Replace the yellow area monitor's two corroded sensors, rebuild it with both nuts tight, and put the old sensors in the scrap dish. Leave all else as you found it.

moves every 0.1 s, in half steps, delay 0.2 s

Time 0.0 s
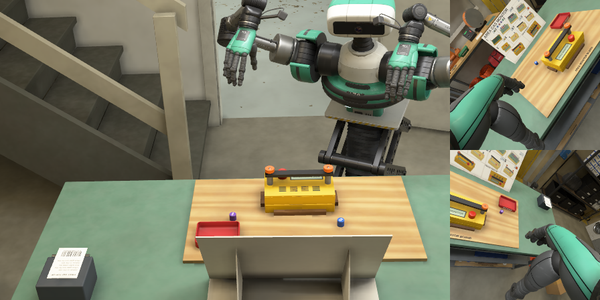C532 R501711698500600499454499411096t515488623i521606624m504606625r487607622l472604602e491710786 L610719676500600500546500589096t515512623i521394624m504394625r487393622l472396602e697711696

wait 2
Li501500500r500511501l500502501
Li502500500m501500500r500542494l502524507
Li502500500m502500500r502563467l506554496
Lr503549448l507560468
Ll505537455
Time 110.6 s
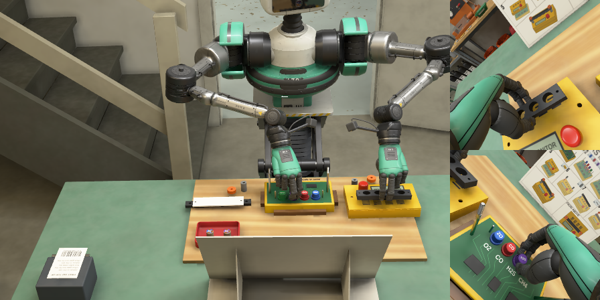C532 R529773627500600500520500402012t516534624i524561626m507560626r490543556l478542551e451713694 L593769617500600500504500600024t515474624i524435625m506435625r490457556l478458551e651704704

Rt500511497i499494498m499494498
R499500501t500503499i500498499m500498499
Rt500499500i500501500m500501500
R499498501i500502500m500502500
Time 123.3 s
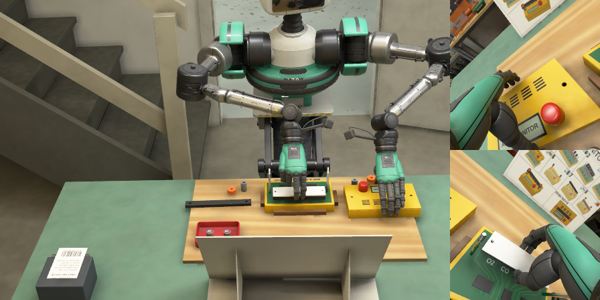C532 R533771626499600501495501400037t515521624i523572625m506572625r490542556l478542551e460710689 L593780624500600500503500600096t515530613i521377613m504376614r487376610l471381591e653708706

hold
Rt500509499i500496500m500495499 L501500501t500495503i500505504m500505504r500505504l500505505
R500498500t501500500i500500501m500499500r500499500
R500496500t500499500i500501500m500501500 Li500505504m500505504r500505504l500505505
Rt500499500i500502500m500502500 Li500506504m500505504r500505504l501505504
R500496500t500499500m500502500 Lt500503498i500506504m500505504r500505503l501505504
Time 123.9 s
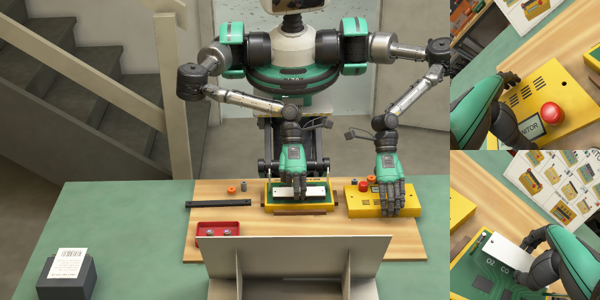C532 R533771626499600501494501400038t515519624i524573626m506573626r490543556l478542551e460710689 L594780624500600500503500600096t515526615i521381616m504380617r487380613l471385595e654708706

R500494500t500498500i500503500m500503500 Li500506504m500506504r500506504l500504503
R500486500t500493500i500507500m500508500r500500503l500499503 Li500501500m500506503r500506503l500506504
R497474503r500499504 Lm500507503r500506503l500507504
R493446507500498500500r500497504l501498506e490472507 L500500503m500506502r500506503
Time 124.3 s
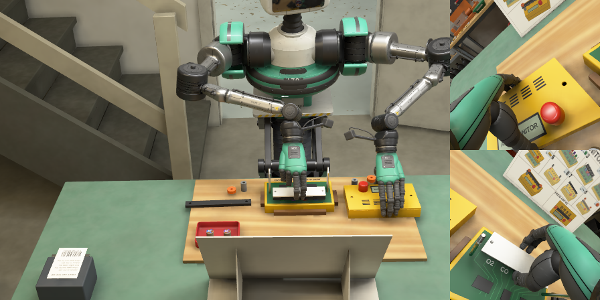C532 R533770626499600501495501400044t515517624i524576626m506576626r490542556l478541551e460710689 L594780624500600500503500600096t515528614i521386620m504387622r487387618l472392600e654708706

R480422514499492501500r500499505l500499504e472462517 Lt500494503i500507503m500502500r500501500l500501501
R452416531499482501500i500501500r500500504l500500502e439466535 Lt500485507i500512505m500504500r500503501
R422428546500472500500r500501503l500500502e403480558 Lt501479509i500515505m500507500r500504501
R403448555500464497500r500500502e389492578 Lt500482507m500508501
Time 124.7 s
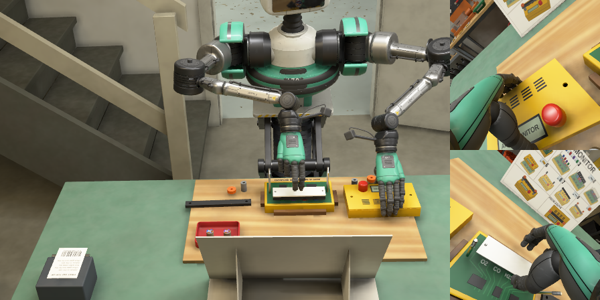C532 R532760628498600500497500400056t515511624i524581626m506583626r490540562l478539556e457705691 L594780624500600500503500600096t515528614i521388620m504391624r487391621l472397603e654708706

R396476560501460499500r500500502 Lt500485505i499514504m500509501r500506502
R399504560500462500500l501500501 L499500499499500499500t500486504m500510501r500507502
R407526554500466500500l501500501 Lt500487504i499515505
R425554543501472499500
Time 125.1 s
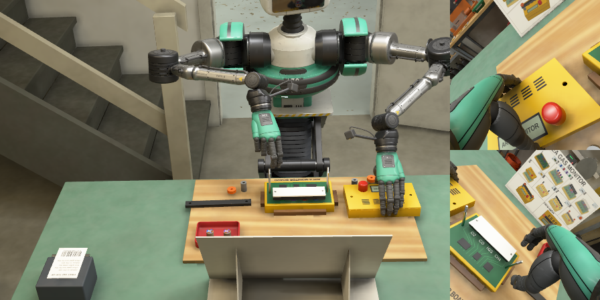C532 R510749641499600500525500403056t515511624i524582626m506583626r490540565l478539558e430705712 L594780624500600501504499600096t515521619i521389621m504390623r487390620l472397603e654708706

R443576530501478499500l500500501 Lt499488504
R464584518500486500500
R482578510e490518521
R493558504500498500500e499508504 Lt499488503i500515504r501507502
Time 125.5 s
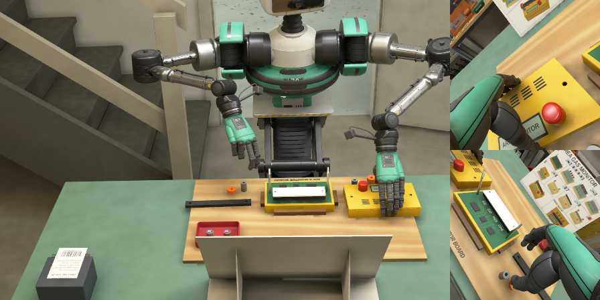C532 R496761650500600500543500410056t515511624i524582626m506583626r490541566l479539559e420713726 L594780624500600501504499600096t515522618i521389621m504391623r487391620l472397603e654708706

R499536501 L500502500e499498499
R499520501
Lt498490503m500511502r500508502
R500502500
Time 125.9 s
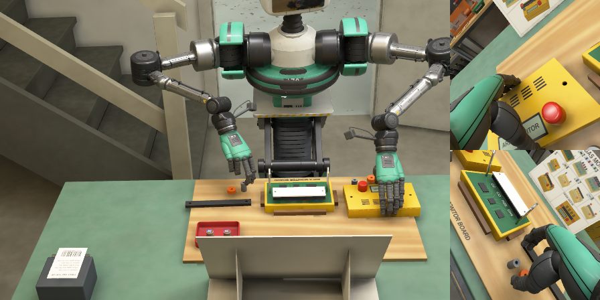C532 R495772651500600500545500411056t515511624i524582626m506583626r490541566l479539560e420714727 L594780624500600501504499600096t516522618i521389621m504391623r487391620l472397603e653707706

hold
Rt500503500i500498500m500497500 L500500500t497491503
R500500500t500509500i500492500m500491500 L500492500
R500502500t500512500i500488500m500487500 L499480501
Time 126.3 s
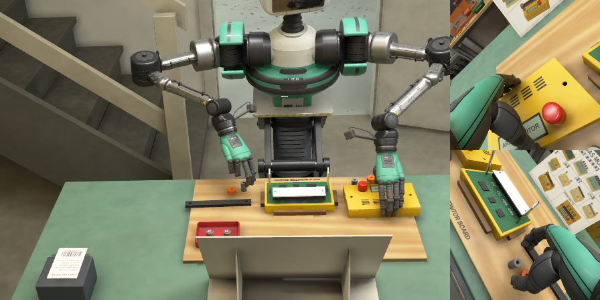C532 R495773650500600500545500410055t515512624i524582626m506582626r490541566l479539560e420714727 L594780624500600501504499600096t515523618i521390621m504391624r487391621l472397603e653707706

Rt500503500i500496500m500496500 L499448501
R499502501t500507499i500496499m500496499r500500499l500500499 L500416500
R499502501t500501500i500496500m500497500r500499500l501500500 L499390501
Rt500503500i500496500m500496500 L493380504e500464511
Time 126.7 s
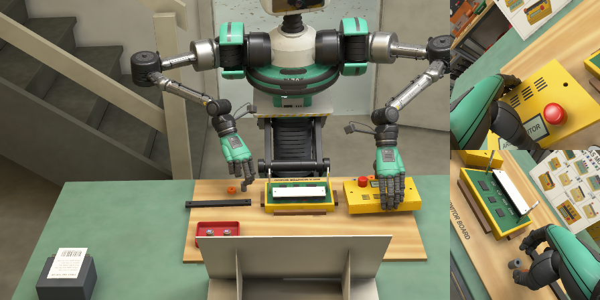C532 R495773650500600500545500410037t515521624i524573625m506573626r490541566l479539559e420714727 L594770624500600500503500600096t516523618i521391622m504392624r487392621l472397603e654705708

R500502500t500503500m500498500 L459396509e482454493
Rt501514497i499494498m500493497r500501498l500500498 L418422513
R499504499t500501500i500499500m500499500r500501500l499500500 L388454517
R497504500m500502501r500500501l500500501 L375476518501502501500
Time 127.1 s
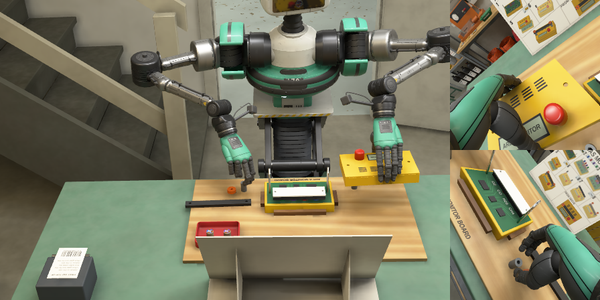C532 R495774650500600500545500410025t515527624i523567625m506567625r490540565l479539559e420715727 L585749626500600500503500600096t515523618i521391622m504392624r487392621l472397603e651696706

R499512501i501503501 L374488520e426468447
R501516501 L375490521e417468450
R501518501i500501500 L377490523500502500500e413474454
R499520501 L381496521e411484458
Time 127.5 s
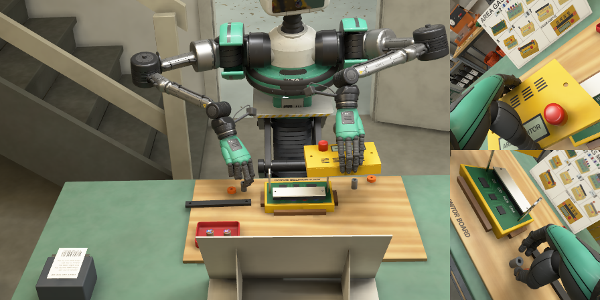C532 R494776650500600500545500410029t515525624i524569625m506569626r490540566l479539560e420715727 L559745630500600500504500600096t515523618i521391622m504392624r487392621l472397603e635690695

L399506517e424492468
R500502500 L426524513t496490503m501510502r501507502e441500477
L462538507
L489540503
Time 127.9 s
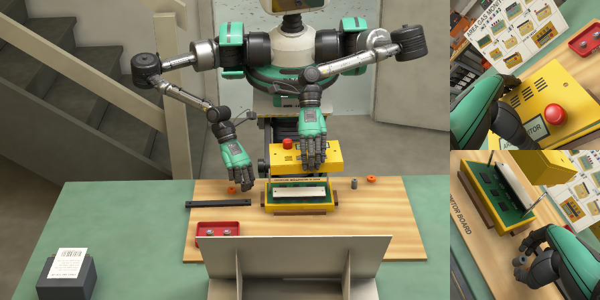C532 R494779650500600500545500411029t515525624i524569625m506569626r490540566l479539560e420716727 L539747633501600501505499600096t516523618i521391622m504392624r487392621l472397603e621687689

L501536501
L501524501499502501500r501508502
L500512500
hold
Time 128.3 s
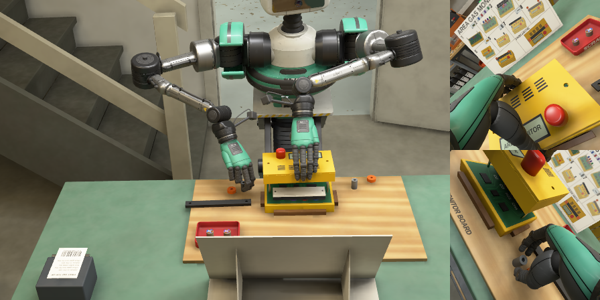C532 R494779650500600500545500410029t515525624i524569625m506569626r490540566l479539560e420716727 L536755634500600500505500600096t515523618i521392622m504392625r488393621l472397603e617691686

Lt502481505i500515504m500513500r500503500l500501501
L501500501t503474505i500513503r499500500l500505503
Lt503504500i500501500m499500500r499498499l500501501
Lt501510499m499501500r500502499l500502501
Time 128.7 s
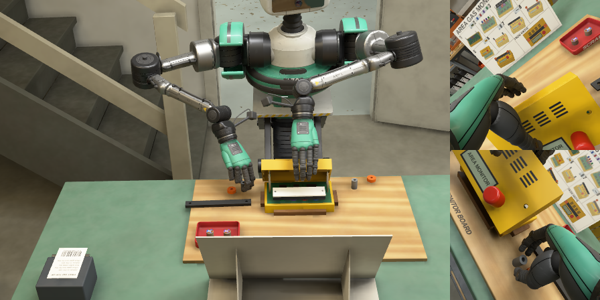C532 R494779650500600500545500410029t515525624i524569625m506569626r490540566l479539560e420716727 L535756634500600500506500600078t514501624i521410627m505407625r488400622l472399604e617691686

L500500500t500508499i500495498m500505500l500504502
Lt500501500i500500499m500504500r500504500l500505502
Lt500498501i500503500m500505500r500505500l500505502
Lt500493501i500505500m500505500r500505500
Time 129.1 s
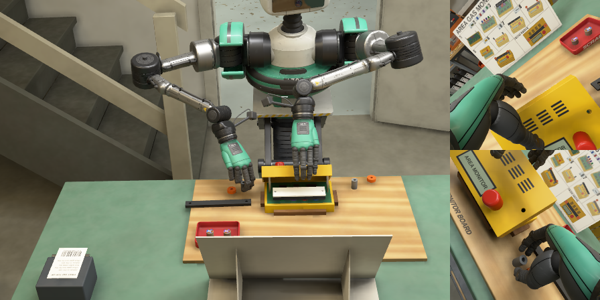C532 R494779650500600500545500410029t515525624i524569625m506569626r490540566l479539560e420716727 L536756634500600500506500600085t515509624i521407625m504411626r488402622l472404607e617691686

Lr500505500l500504502
Lt500495500i500504500m500505500r500505500l500509502
Lt500497500i500504500m500505500r500505500
Lt500497500i500505500m500505500r500505500
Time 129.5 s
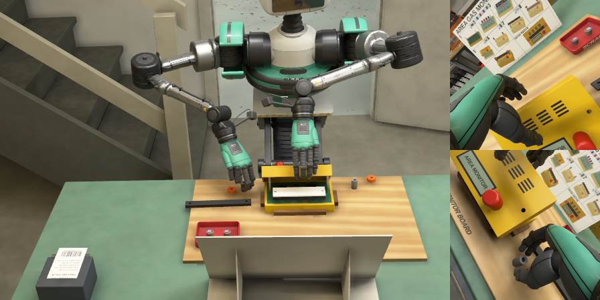C532 R494779650500600500545500410029t515525624i524569625m506569626r490540566l479539560e420716727 L536756634500600500506500600073t515502625i521413625m504416626r488409622l472411609e617691686

Lt500496500i500504500m500505500r500505500l500503500
Li500505500m500506500r500505500l500504500
Lt500497500i500505500m500506500r500505500
Lt500497500i500505500m500506500r500505500l500503500
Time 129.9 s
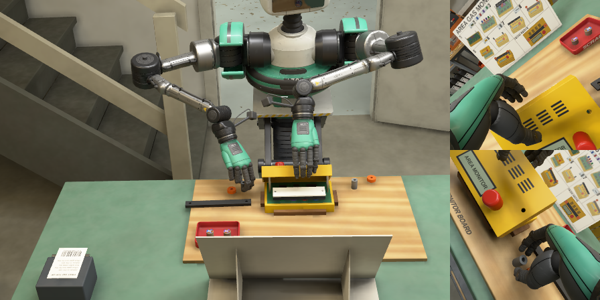C532 R494779650500600500545500410029t515525624i524569625m506569626r490540566l479539560e420716727 L535756634500600500506500600062t515498625i521418626m504423626r488415622l472418610e617691686

Lt500496500i501505500m500506500r500505500l500503500
Li501505500m500506500r500505500l500503500
Lt500496500i500505500m500506500r500505500l500503500
Lt500496500i500505500m500506500r500505500l500503500
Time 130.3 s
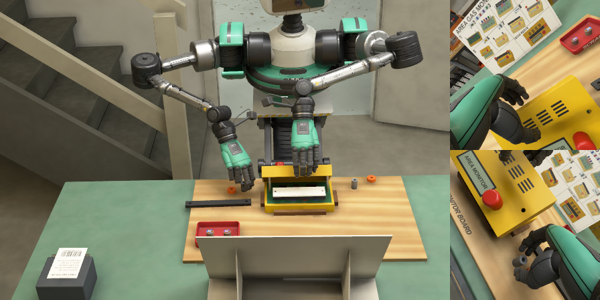C532 R494779650500600500545500410029t515525624i524569625m506569626r490540566l479539560e420716727 L535756634500600500506500600051t515494625i521425626m504431626r488422622l472422610e617691686

Lt500495500i500505500m500501500r500505500l500504500
Lt500495500i500506500r500505500
Lt500494500i500506500m500500499r500505500l500504500
Lt500494500i500506500r500505500l501505500
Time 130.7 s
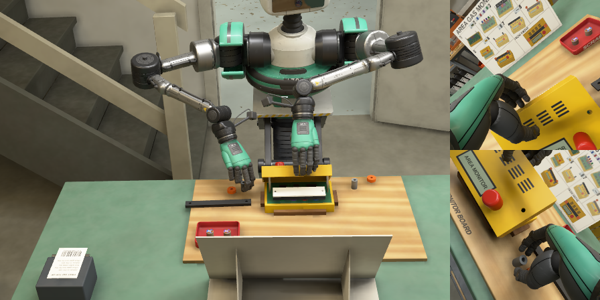C532 R494779650500600500545500410029t515525624i524569625m506569626r490540566l479539560e420716727 L535756634500600500506500600041t515489625i521432626m504433626r488428622l472426610e617691686

Lt500493500i500501500r500505500l501505500
Lt500493500r500505500l500505500
Lt500493500r500505500l500506500
Lt500493500r500505500l500506500
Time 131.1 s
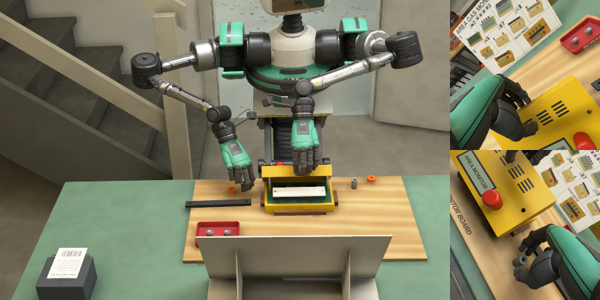C532 R494779650500600500545500410029t515525624i524569625m506569626r490540566l479539560e420716727 L536756634500600500506500600032t515481625i521434626m504433625r488434622l473432610e617691686

Lt500493500r500505500l500506500
Lt500499500i500497500m500498500r500494500l500499500
Lt500506499i500491499m500492500r500491499l501489500
L500498500t499513499i500485499m500487500r500484499l500481500
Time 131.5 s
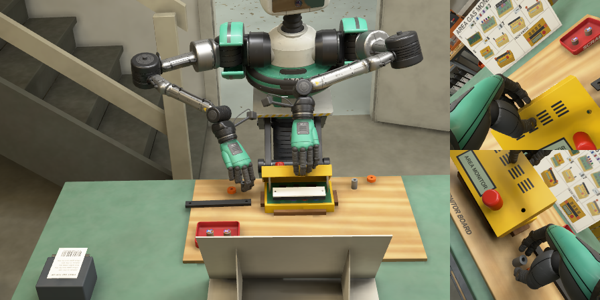C532 R494779650500600500545500410029t515525624i524569625m506569626r490540566l479539560e420716727 L535756634500600500506500600028t515476625i521433626m504433625r488436622l472439610e617691686

L500496500t500518499i500484500m500484500r500481500l498478500
L500494500t500517500i500484500m500483500r500482500l500480498
L501490501t500516500i500484500m500483500r500482500l501484496
L501482501t500516500i500484500m500483500r500482500l501487494
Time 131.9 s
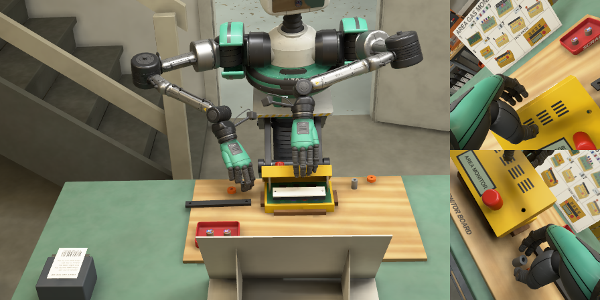C532 R494779650500600500545500410029t515525624i524569625m506569626r490540566l479539560e420716727 L535755634500600500506500600064t515493624i521414625m504414625r488414622l471412610e617691686

L501478504496500501500t500516498i500484498m500483499r500482499l500488494
L503480506492500500500t500516494i500485494m500483495r500483495l500488493
L503486511486500500500t500515493i500484491m500483492r500484492l500486491
L503492514482500501500t500517490i500482489m500485490r500485490l499485489
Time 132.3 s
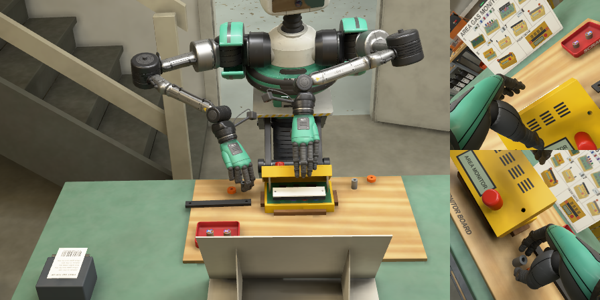C532 R494779650500600500545500410029t515525624i524569625m506569626r490540566l479539560e420716727 L536751634500600497506503600096t515514622i521393624m504392624r488391620l473397603e618689687

L504498516479500501500t499517487i500481486m500486489r500486490l497485486
L504502516480500500500t499511490m500488490r500491492l498490490
L504502516480500500500t500506493i500490490r500493494
L504502516479498501500i500497496l499496495e504492504
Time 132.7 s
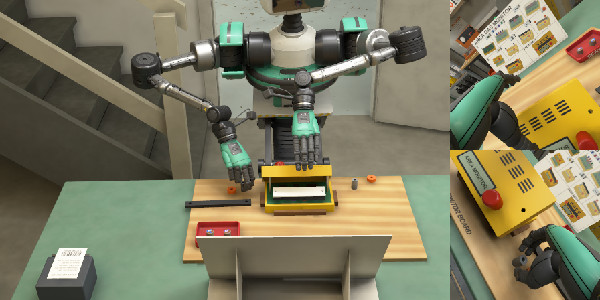C532 R494779650500600500545500410029t515525624i524569625m506569626r490540566l479539560e420716727 L537751637499598482506518598096t514535609i521373611m504373611r488373608l471381591e620688688

L503504517479500501500l499496495e501490504
L503506517480500500500i500501500r500499499e500498500
L501508518480500500500l499496495e496506496
L498510518479500501500e489504494
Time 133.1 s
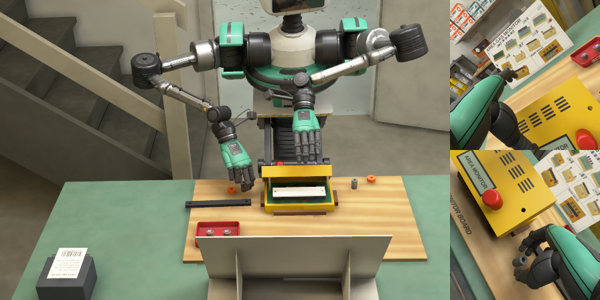C532 R494779650500600500545500410029t515525624i524569625m506569626r490540566l479539560e420716727 L537751640499595467505533594096t515536606i521370607m504369608r488369605l471379588e621687688

L497512517479498501500l499496495
L497514517480498500500
L494518520480500500500
L494518520479500501500
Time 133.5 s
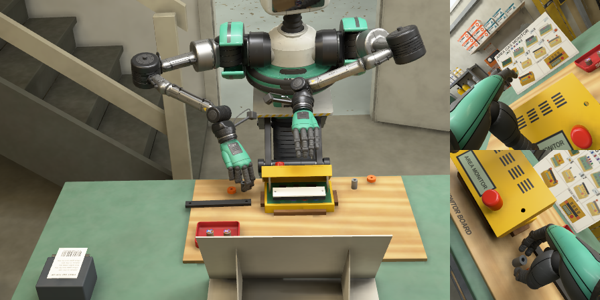C532 R494779650500600500545500410029t515525624i524569625m506569626r490540566l479539560e420716727 L537754643498588453504547588096t515536606i521370607m504369608r488369604l470376585e617689687

L494520520479500501500
L494518520480500500500
L494518520482500501500
L494516517483500500500e462514490
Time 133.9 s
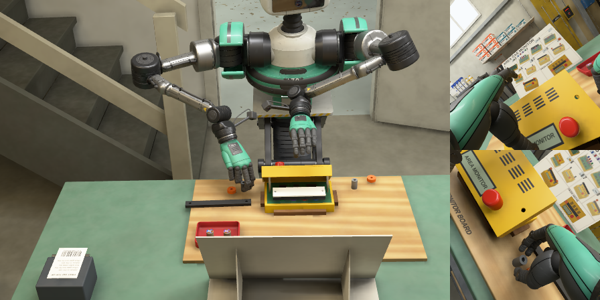C532 R494779650500600500545500410029t515525624i524569625m506569626r490540566l479539560e420716727 L536757646498581441504559581096t515536606i521370607m504369608r488369604l470376585e613691685

L494512511489500500500e473506493
Le489502497
hold
hold
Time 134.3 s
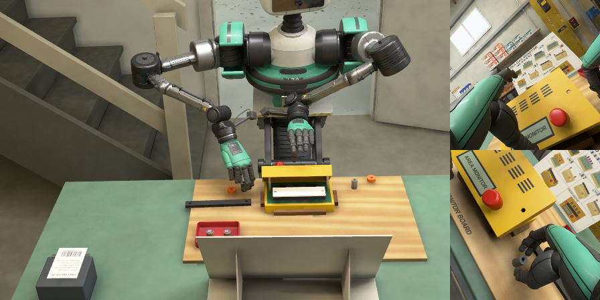C532 R494779650500600500545500410029t515525624i524569625m506569626r490540566l479539560e420716727 L535760649497574433504567574096t515536606i521370607m504369608r488369604l470376585e606694682

L502510490t500498502i500502502m500502502r500502502l501502503
L502520479503500500500t500495505i500506505m500505505r500505505l502505506
L500526477t500496505
L502522479503502500500t500497504i500506505m500505505r500505504l501504505
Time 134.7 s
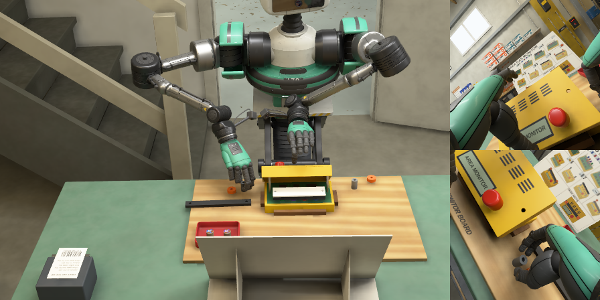C532 R494779650500600500545500410029t515525624i524569625m506569626r490540566l479539560e420716727 L535762647497575434504566575096t515534608i521372609m504371610r488371606l470378588e606695682

L500518486t500497502i500505504m500506504r500506504l501505505
L500512489t500497502i500505504m500506504r500506504l500505504e499502499
L500508494t500497502i500506504m500506504r500505504l500504504e492500500
Lt500497502i500506504m500505504r500504503l500504504
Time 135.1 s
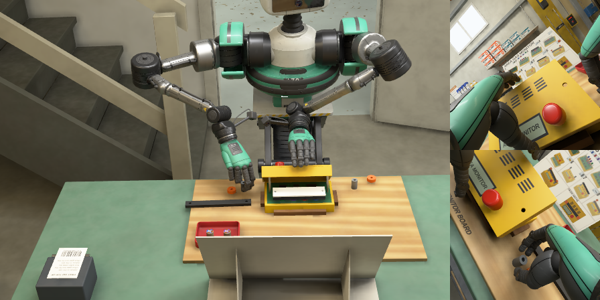C532 R494779650500600500545500410029t515525624i524569625m506569626r490540566l479539560e420716727 L535766643497576435505565576096t515530612i521380615m504379616r488379612l472385594e606697681

Lt500497502i500505504m500505504r500505503l500504504
Lt500496502i500505503m500505503r500505503l500505504
Lt500495503i500504502m500506503r500504503l500506504
Lt500495503i500501500m500506503r500504503l500507505
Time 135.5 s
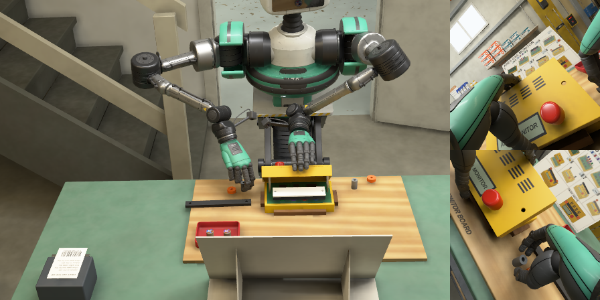C532 R494779650500600500545500410029t515525624i524569625m506569626r490540566l479539560e420715727 L535766643497576435505565576096t515525615i521385619m504385621r488385616l472391599e606697681

Lt500501500m500505503r500504503
Lt500497501i500504502m500501500r500506503l500501500
Lt501487505i500509504m500503500l500498499
Lt501477507i500513505m500505500l500498499
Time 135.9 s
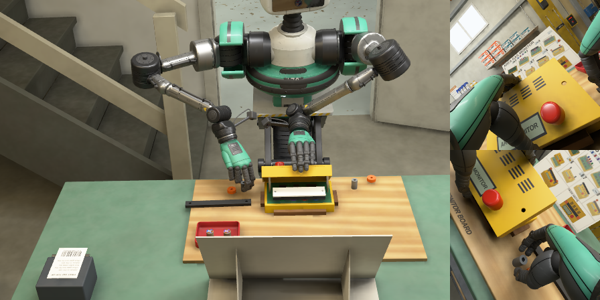C532 R494779650500600500545500410029t515525624i524569625m506569626r490540566l479539560e420715727 L535766643497576435505565576096t515524617i521386620m504389623r488389620l472397603e606697681

Lt501476507i500515505m500507501r500505501
Lm500508501r500506502
L500498497t500479505i499516505m500509501r500506502
L500492494t499479505
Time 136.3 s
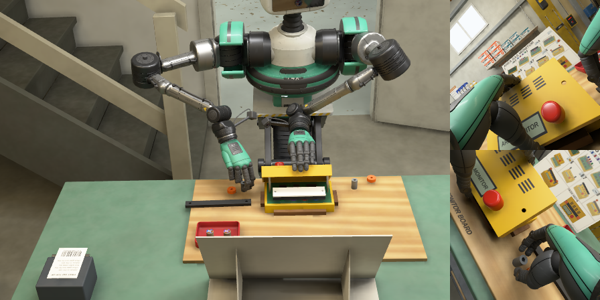C532 R494779650500600500545500410029t515525624i524569625m506569626r490540566l479539560e420715727 L535766643497576435505565576096t515520619i521387620m504388622r488388619l471395602e606697681

L501484493501498501500
L503478492510498502500
L506474492518500499500
L506474492525500497500
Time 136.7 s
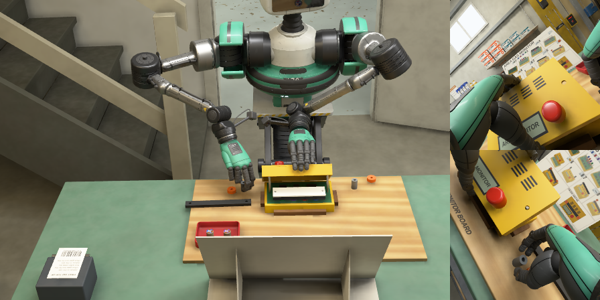C532 R494779650500600500545500410029t515525624i524569625m506569626r490540566l479539560e420715727 L535764642497578437504563578096t516519619i521387620m504389622r487389620l472395602e608695682

L503474492530500499500t497480505i500516505e532476516
L503476492530500499500e527476516
L503478489530500499500e525480514
L502480487528500500500t496480505r501506502e522486512
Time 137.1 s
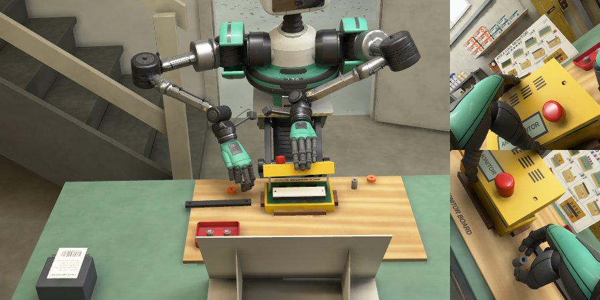C532 R494779650500600500545500410029t515525624i524569625m506569626r490540566l479539560e420716727 L536760641498589455505545589096t516520619i521387620m504389622r487389620l472395602e615690685

L503484486528500500500e515488510
L502490484530500499500
L499492482530500499500
L497494480530502499500
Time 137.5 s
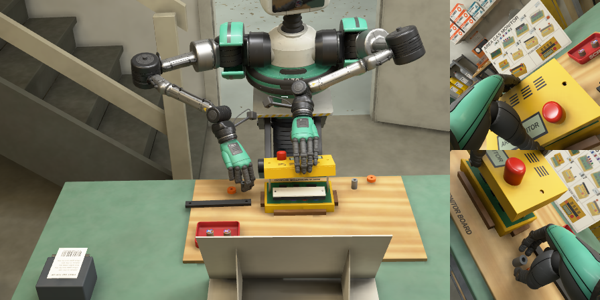C532 R494779650500600500545500410029t515525624i524569625m506569626r490540566l479539560e420716727 L536757638499597475505525597096t515520619i521387620m504389622r488389620l472395602e619688687

L499496479528502497500
L499496482524500499500
L499496487520500500500
L499496493511500500500
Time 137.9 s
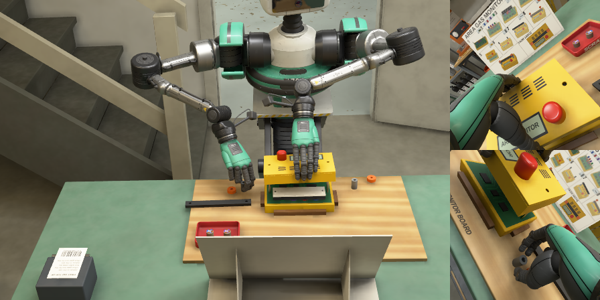C532 R494779650500600500545500410029t515525624i524569625m506569626r490540566l479539560e420716727 L536756635500600496506504600096t515520619i521387620m504389622r488389620l472395602e618689686

Lt497481505m501509502
hold
hold
L500500500500500503500
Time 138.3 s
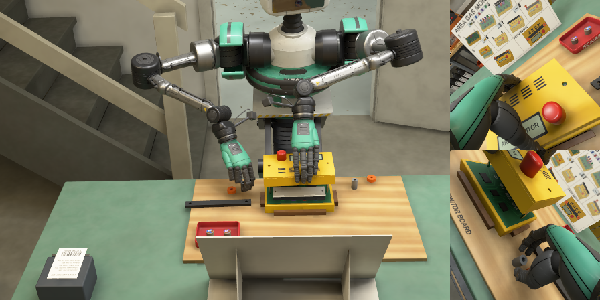C532 R494779650500600500545500410029t515525624i524569625m506569626r490540566l479539560e420716727 L536756634500600501506499600096t514520619i521388620m504389623r488389620l472395602e617690686

L501504499500500506500e507502501
L501506499501502504500e507502501
L501504499e500500500
L500504500501500501500t498482504
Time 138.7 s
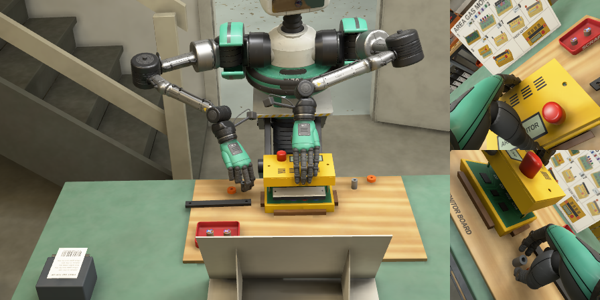C532 R494779650500600500545500410029t515525624i524569625m506569626r490540566l479539560e420716727 L536757634497600501506499600096t514520619i521388620m504389623r488389620l472395602e618690686

L500504500
L500504500
L501502499
L500502500
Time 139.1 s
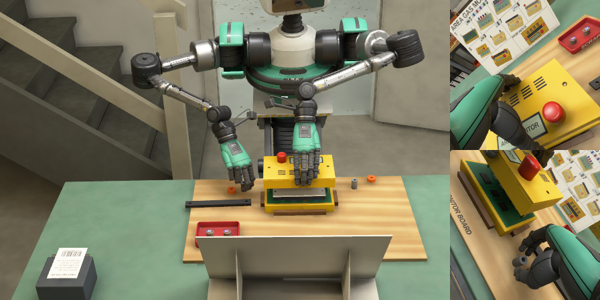C532 R494779650500600500545500410029t515525624i524569625m506569626r490540566l479539560e420716727 L536758633497600502506498600096t515520619i521387620m504389623r488389620l472395602e618691686

hold
L500502503
L500502503
L500502503
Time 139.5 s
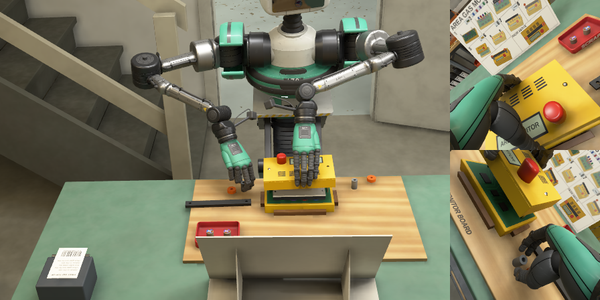C532 R494779650500600500545500410029t515525624i524569625m506569626r490540566l479539560e420716727 L536759634497600502506498600096t515519619i521387620m504389623r488389620l472395602e618691686

L501502501
L500506500
L500506500t497484504i499516505m501510502r500507502
L500506500
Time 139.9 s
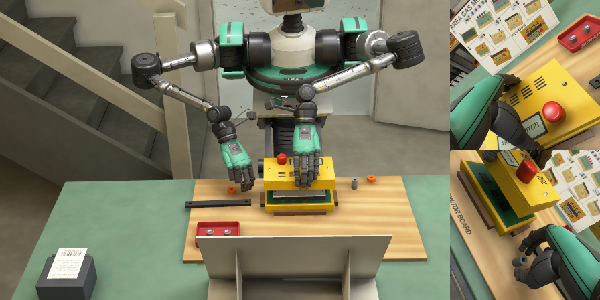C532 R494779650500600500545500410029t515525624i524569625m506569626r490540566l479539560e420716727 L536760634497600502506498600096t515519619i521387620m504389623r488388620l472395602e618692686

L500506500
L500508500
L500508500
L500506500
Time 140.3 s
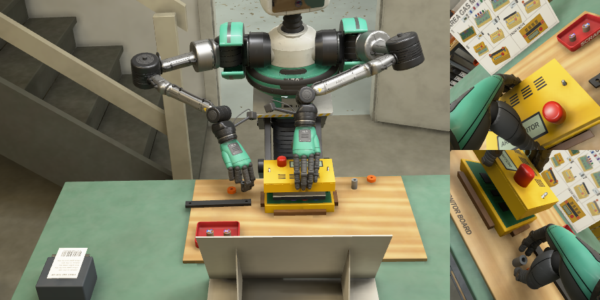C532 R494779650500600500545500410029t515525624i524569625m506569626r490540566l479539560e420716727 L536762634497600502506498600096t515520619i521387620m504389623r488389620l472395602e618692685

L500506500
L500506500t496485504
hold
hold
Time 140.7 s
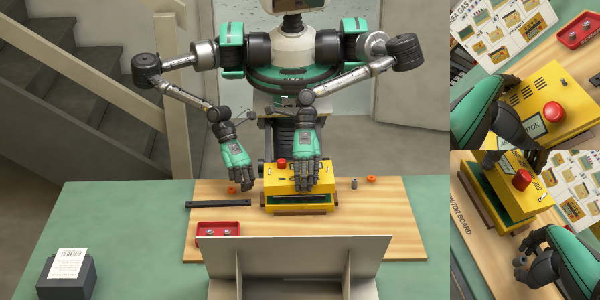C532 R494779650500600500545500410029t515525624i524569625m506569626r490540566l479539560e420716727 L536763633497600502506498600096t515520619i521388620m504389623r488389620l472395602e618693685

hold
hold
L501498501497500500500
hold
L500498500
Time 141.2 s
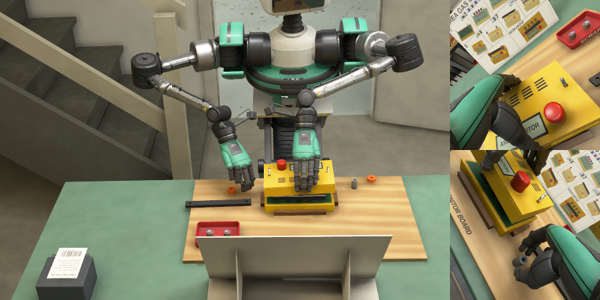C532 R494779650500600500545500410029t515525624i524569625m506569626r490540566l479539560e420716727 L536764633497600501506499600096t515521619i521388621m504389623r488389620l472395602e617693685

L497498500
L497498503
L500498503
L503498503
